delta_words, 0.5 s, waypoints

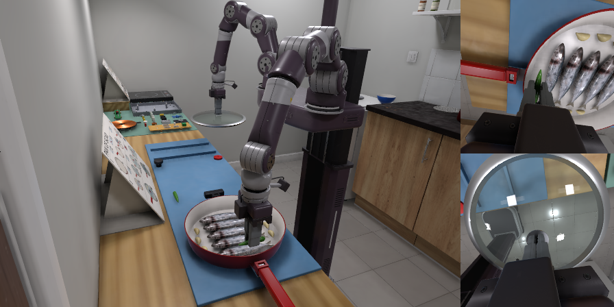R -56 405 1541, 0 100 0, -36 0 93, 5. L 66 488 607, 0 100 0, -36 0 93, 12. Base. Camera 577, 1 39 92, 100 -2 0

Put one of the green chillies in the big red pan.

R up 1 away 1 cw 1 close 5 L left 1 down 35 away 3 close 2 B500501500
